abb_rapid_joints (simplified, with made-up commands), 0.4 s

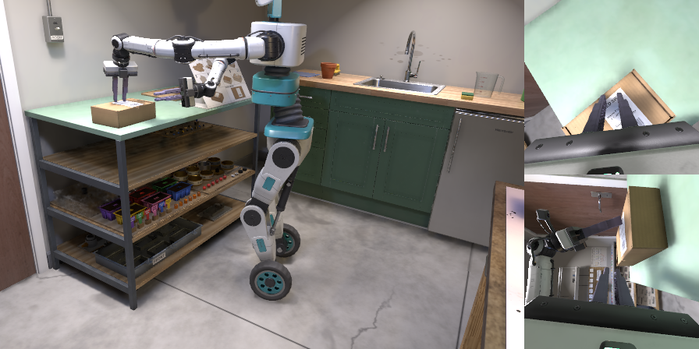R joints 75 7 -115 92 -37 -47 38, 522 206 960, 65 75 -7, -14 3 -99, 12. L joints 84 22 -77 40 -92 75 -30, 698 210 939, 25 -24 -94, -72 -69 -1, 26. Torso joints 374. Base. Camera -240 1819 1307, 16 -92 -37, -98 -19 5
T_ROB_R: MoveAbsJ [75.0,6.6,-114.8,92.0,-37.0,-46.8,38.2], v10, fine, tool0;
T_ROB_R: g_MoveTo 12.3;
T_ROB_L: MoveAbsJ [84.0,22.4,-77.4,40.2,-92.0,74.6,-30.3], v10, fine, tool0;
T_ROB_L: g_MoveTo 25.9;
Set_torso [374.0];
Set_base [0.0,0.0,0.0];

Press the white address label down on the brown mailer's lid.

T_ROB_R: MoveAbsJ [79.3,9.7,-114.7,106.2,-30.1,-54.6,31.4], v150, fine, tool0;
T_ROB_R: g_MoveTo 86.1;
T_ROB_L: MoveAbsJ [83.6,28.7,-77.6,51.6,-92.3,75.2,-25.0], v150, fine, tool0;
T_ROB_L: g_MoveTo 26.0;
